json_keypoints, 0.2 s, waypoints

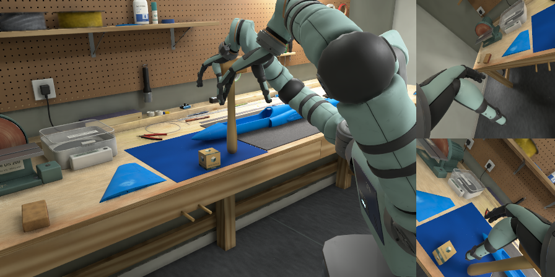R 537 -392 1208, 11 4 -99, 84 -54 7, 76, tips 13 -5 104, 18 83 106, 3 84 105. L 406 -5 1250, 0 0 -100, -100 0 0, 81, tips 13 10 103, 18 -89 104, 3 -90 105. Camera 375 763 1422, 14 -94 -32, -99 -14 -4
{"right": {"points": [523.6, -396.2, 1327.1, 496.6, -365.7, 1204.4, 577.3, -417.4, 1211.4], "thumb": [12.6, -5.0, 104.5], "index": [18.3, 83.5, 105.5], "middle": [3.3, 83.8, 105.2]}, "left": {"points": [406.1, -5.4, 1369.8, 355.5, -5.2, 1249.9, 456.1, -5.1, 1249.7], "thumb": [12.7, 10.3, 103.3], "index": [17.8, -89.0, 104.3], "middle": [3.4, -89.5, 105.2]}}

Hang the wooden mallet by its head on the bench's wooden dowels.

{"right": {"points": [505.0, -452.1, 1419.2, 478.1, -421.8, 1296.3, 559.5, -473.6, 1303.9], "thumb": [12.7, -5.0, 104.5], "index": [18.2, 83.4, 105.5], "middle": [3.3, 83.5, 105.2]}, "left": {"points": [405.3, -4.9, 1369.9, 354.9, -4.9, 1250.0, 455.5, -4.8, 1249.9]}}
